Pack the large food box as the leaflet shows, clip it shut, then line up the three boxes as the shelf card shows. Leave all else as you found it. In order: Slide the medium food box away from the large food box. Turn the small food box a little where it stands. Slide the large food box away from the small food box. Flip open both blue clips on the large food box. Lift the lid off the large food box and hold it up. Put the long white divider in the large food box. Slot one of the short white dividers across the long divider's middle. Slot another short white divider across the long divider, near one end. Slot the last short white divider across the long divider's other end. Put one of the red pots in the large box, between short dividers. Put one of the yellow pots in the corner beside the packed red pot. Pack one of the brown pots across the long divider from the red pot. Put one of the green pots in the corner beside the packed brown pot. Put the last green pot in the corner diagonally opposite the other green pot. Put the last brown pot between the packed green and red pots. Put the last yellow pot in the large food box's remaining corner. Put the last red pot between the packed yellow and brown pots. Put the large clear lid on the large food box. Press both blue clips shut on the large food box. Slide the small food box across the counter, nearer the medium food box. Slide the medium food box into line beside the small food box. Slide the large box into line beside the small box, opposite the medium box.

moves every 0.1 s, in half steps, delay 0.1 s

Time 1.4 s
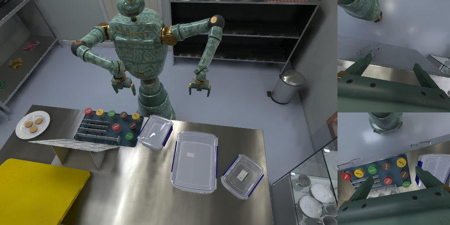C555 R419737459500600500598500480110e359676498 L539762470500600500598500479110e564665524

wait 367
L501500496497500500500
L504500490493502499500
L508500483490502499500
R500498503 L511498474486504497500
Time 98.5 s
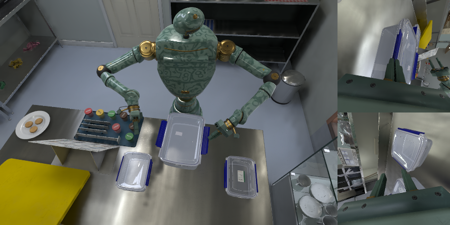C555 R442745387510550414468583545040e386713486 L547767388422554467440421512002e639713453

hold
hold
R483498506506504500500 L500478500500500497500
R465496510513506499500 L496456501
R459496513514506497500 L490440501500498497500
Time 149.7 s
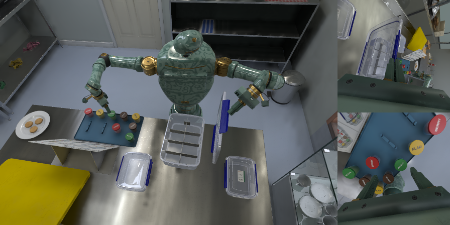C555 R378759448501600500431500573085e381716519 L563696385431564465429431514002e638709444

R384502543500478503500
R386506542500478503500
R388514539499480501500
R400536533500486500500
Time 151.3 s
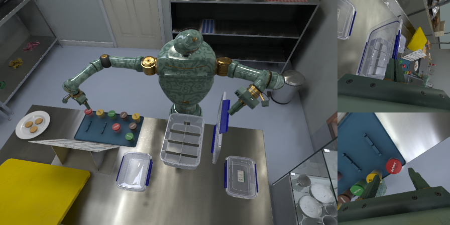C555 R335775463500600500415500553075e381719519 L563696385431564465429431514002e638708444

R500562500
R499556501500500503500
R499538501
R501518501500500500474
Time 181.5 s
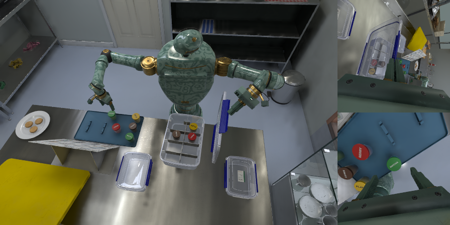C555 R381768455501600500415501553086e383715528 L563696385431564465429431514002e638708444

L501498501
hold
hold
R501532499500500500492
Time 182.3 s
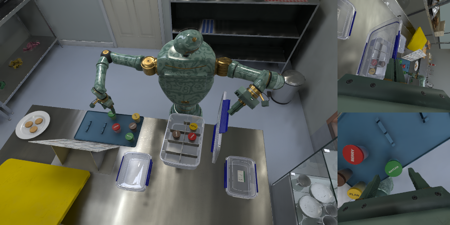C555 R381779455500600500415500553075e383716527 L563696385431564465429431514002e638708444

R500556500
R499536501
R500516503499500501474
hold
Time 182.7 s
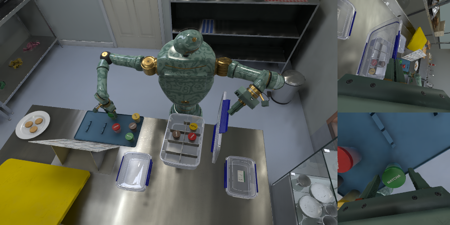C555 R381791455500600501415500553075e382717525 L563696385431564465429431514002e638708444

R501500501500500500500
R500498500
hold
hold
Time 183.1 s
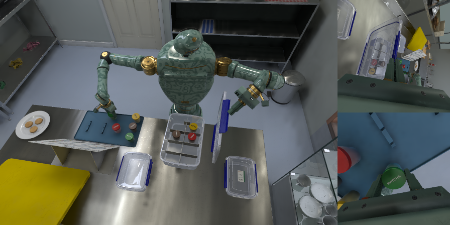C555 R381792455499600500415499553055e382717525 L563696385431564465429431514002e638708444

R500498500500500500490
hold
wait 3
R501446501e503502511
R501394501
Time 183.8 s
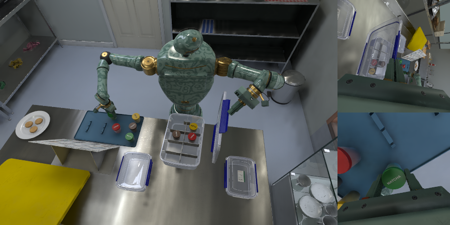C555 R381790455500600501415499553055e382717524 L563696385431564465429431514002e638708444

R504378501
R511388497
R532414481501498499500
R555440467501494499500
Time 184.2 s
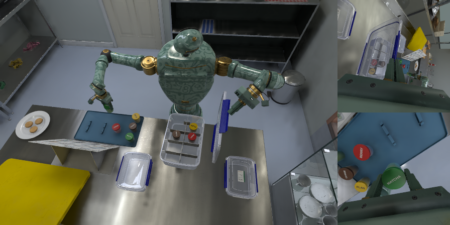C555 R383765454499600500415499553055e383715527 L563696385431564465429431514002e638708444

R578468453500492500500
R597488444500492500500
R606498439500492500500
R607500437501490499500
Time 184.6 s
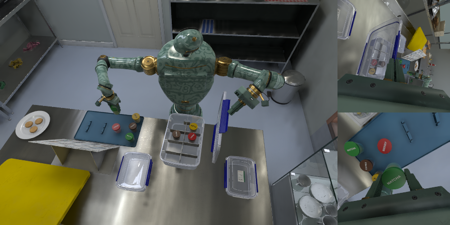C555 R401759443499600500412499548055e380716513 L563696385431564465429431513002e638708444

R606500444500490497500
R607500449499492499500
R607498457500492500500e526516388
R612498464500490500500e535506391
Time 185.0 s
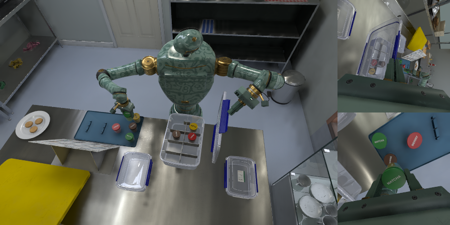C555 R425760430499600501409499541055e381724487 L563696385431564465429431514002e638708444

R613500471499490499500e542500401
R613500480499490499500e548502406
R615500490499490499500
R617502495500492497500
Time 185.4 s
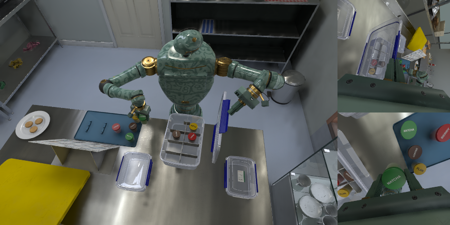C555 R450760423499600500406499534055e390724464 L563696385431564465429431514002e638708444

R619502502500492497500
R620502512499490499500
R619500516499490499500
R620500518501492499500e597496433
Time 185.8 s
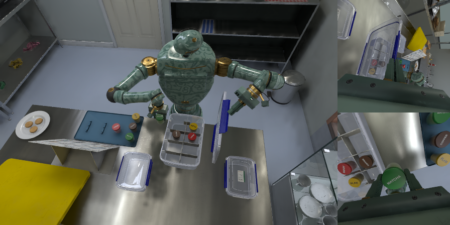C555 R476761424499600500404499527055e407722444 L563696385431564465429431513002e638709444

R620502518501492499500
R612502515500492497500
R568500511500494497500
hold
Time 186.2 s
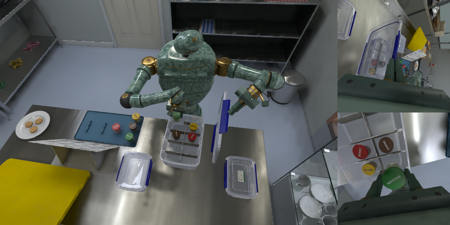C555 R501761427498600501402498521055e429720430 L563696385431564465429431513002e638708444

R499500501
hold
hold
hold
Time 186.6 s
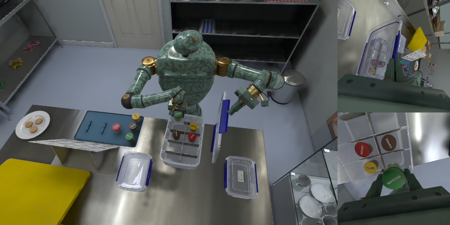C555 R502761427499600501402499520055e432721430 L563696385431564465429431514002e638708444

hold
hold
R499534501
R499570501499500499500
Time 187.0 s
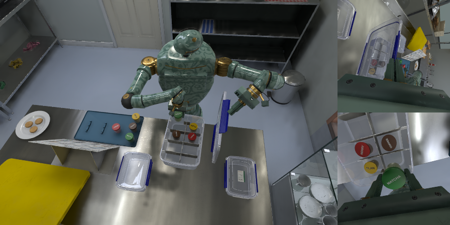C555 R502762427499600500402499521055e432721430 L563696385431564465429431514002e638708444

R499582501e497582508
R499578501e499580513
R500570503
R500562503497500500500
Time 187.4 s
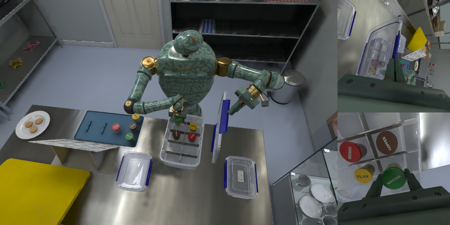C555 R502780427500600501402500520055e431737431 L563696385431564465429431513002e638709444

R499552501
R499538501
R500522500
R501508501500500500513
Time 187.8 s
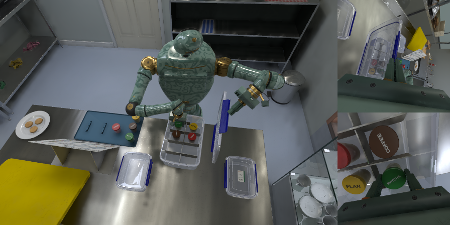C555 R502791427500600500402500520055e431747434 L563696385431564465429431514002e638708444

hold
hold
hold
hold
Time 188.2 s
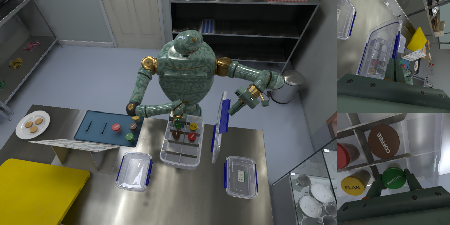C555 R502791427500600500402500520067e431748435 L563696385431564465429431514002e638708444

R499500501
hold
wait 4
R500448500
R500398500e500416475
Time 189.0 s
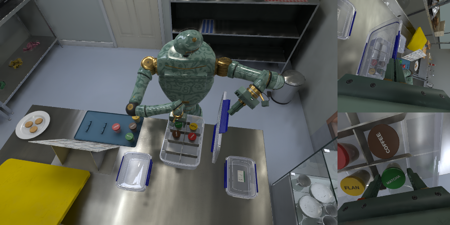C555 R502790427500600500402500520068e431748435 L563696385431564465429431514002e638708444

R499382501e500402477
R492388503e496404487
R472410497500504500500
R448436493500506500503
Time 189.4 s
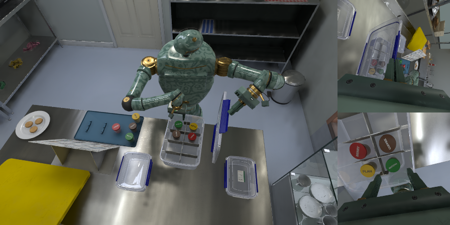C555 R500766427500600499402500521068e430728430 L563696385431564465429431514002e638708444

R419462488503508500500
R398484484501510501503
R385496482500512500500
R383498482500512500500e410516568
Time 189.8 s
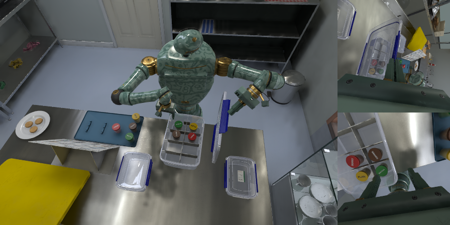C555 R481759424500600499404501528073e415721438 L563696385431564466429431514002e638708444

R381500481501512501500
R383500482500512503505
R384500481499512501500
R384500481499512501500
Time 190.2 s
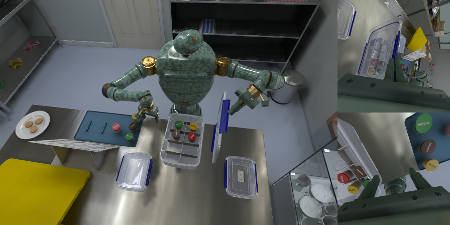C555 R456759420501600500407501536078e397723454 L563696385431564465429431514002e638708444

R381500481500512503500
R383500482501512501504
R383498482501512501500
R383500482499512501500
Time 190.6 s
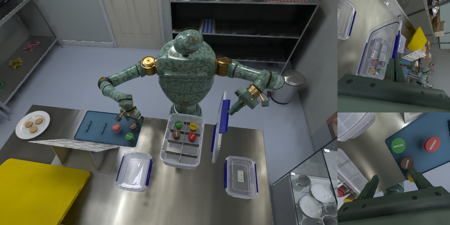C555 R429759416501600500411501545082e387725470 L563696385431564465429431514002e638708444

R385504482499510501500
R388512482500510503500
R397530482500508503500
R408544485499506501503
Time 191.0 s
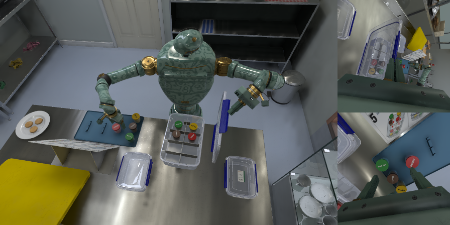C555 R405761413501600500414501551082e384725478 L563696385431564465429431514002e638708444

R443532492
R482510499
hold
hold
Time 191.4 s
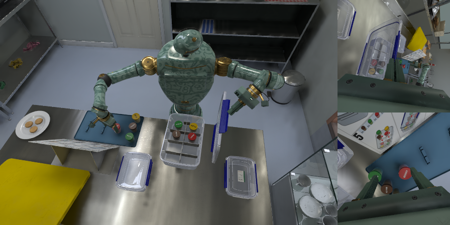C555 R395766411501600500415501553085e383728481 L563696385431564465429431514002e638708444

hold
hold
hold
hold
L497498503 B500502500
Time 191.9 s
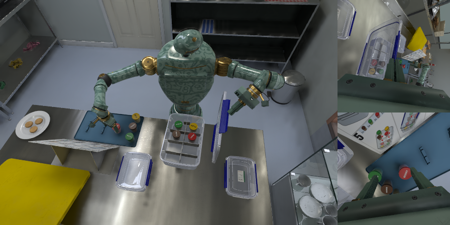C555 R395766411500600500415500553085e383728481 L563696385431564465429431514002e638708444

L492498503 B500504500
L490498501 B501505501
L486498503 B501507501
L480498503 B500509501
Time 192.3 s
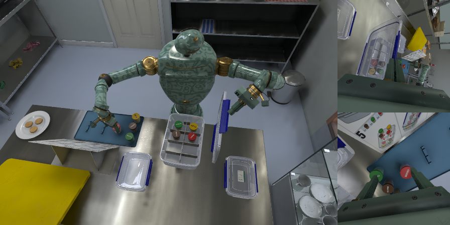C555 R397766411500600500415500553085e384728480 L563696385431564465429431513002e639708443

L477498506 B501511501
L475496506500502500500 B501512501
R500500500 L472498503 B501513501
L470498504 B501514501
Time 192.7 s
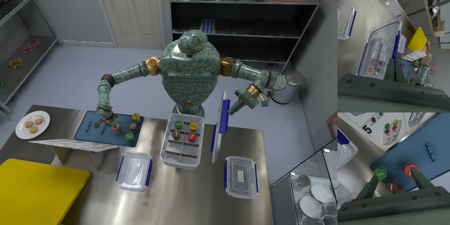C555 R402766409500600500415500553085e389728479 L563696385431564466429431513002e642708441

L469498506499500501500 B501515501
L469498506 B501516501
L469498506 B501516501
L467498504 B501515502
